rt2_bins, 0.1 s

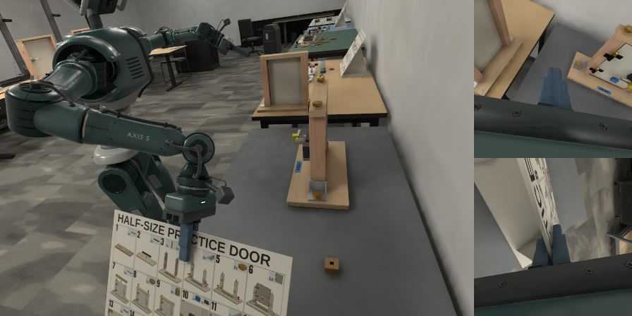R 301 -649 964, -26 -44 -86, -43 -75 51, 3. L 523 305 1171, 82 -8 -57, -10 -100 1, 0. Base. Camera 439 -1054 1378, -2 88 -48, 99 -6 -14

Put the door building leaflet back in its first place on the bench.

0 128 128 132 128 128 128 255 128 128 128 128 128 128 255 128 128 128
